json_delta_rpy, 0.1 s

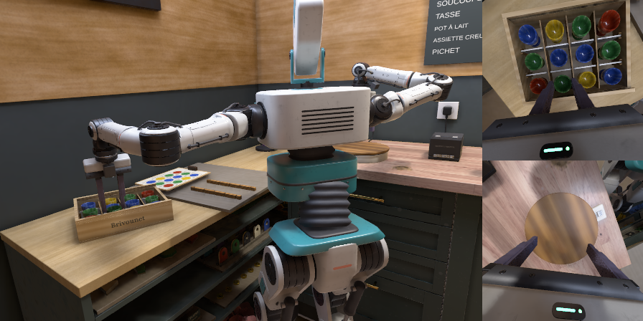R 338 -384 213, 0 0 -100, 0 100 0, 128. L 146 644 82, 17 4 -98, 24 -97 0, 45. Base. Camera -889 473 457, 94 -24 -25, -26 -97 -5

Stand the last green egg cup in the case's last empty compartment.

{"left": {"position": {"x": -0.1, "y": -0.3, "z": -5.1}, "grip": 0.27}}
